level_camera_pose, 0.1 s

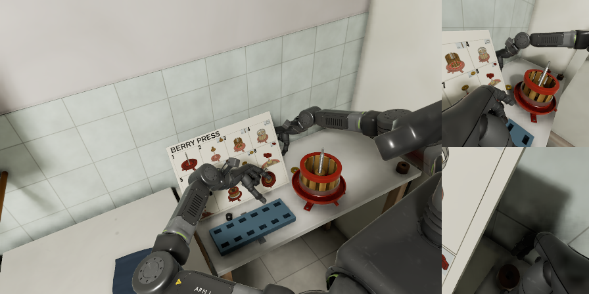R 153 830 994, -24 96 -16, -55 0 84, 58, tips 15 10 124, 24 83 125, 7 83 125, -10 40 66, -21 39 60. L 67 711 665, 72 67 -19, -26 0 -97, 59, tips 15 3 124, 15 -97 126, 7 -44 74, -10 -40 66, -21 -39 60. Base. Camera 883, -7 62 78, 99 10 0
R538707499476596484445500584058t500500500i500500500m500500500r500500500l500500500 L517678416572567481474500403059t500500500i500500500m500500500r500500500l500500500 B500500500

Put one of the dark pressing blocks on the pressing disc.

R538711499475596485446499584058t500501500
